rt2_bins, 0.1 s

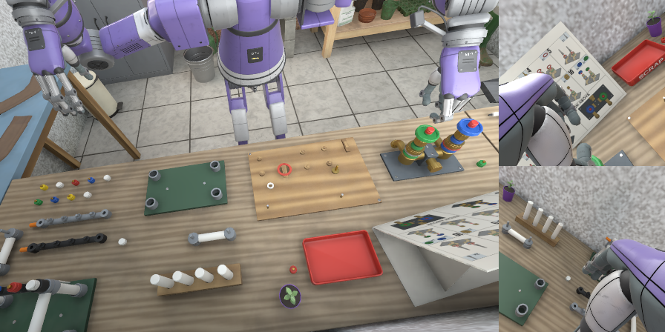R 295 -437 317, 0 1 -100, 100 0 0, 96, tips 15 -12 123, 21 106 124, 4 106 125, -13 107 122. L 456 342 228, 0 0 -100, -99 15 0, 15, tips 17 -26 106, 17 -68 108, 6 -44 75, -10 -40 66. Base. Camera 791 -78 663, -53 -1 -85, 14 99 -9

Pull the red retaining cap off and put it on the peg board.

0 128 128 128 128 128 128 0 128 128 128 128 128 128 128 128 128 128 128 128 127 142 124 127 128 126 214 128 128 128 128 128 128 128 128 128 128 128 128 128 128 128
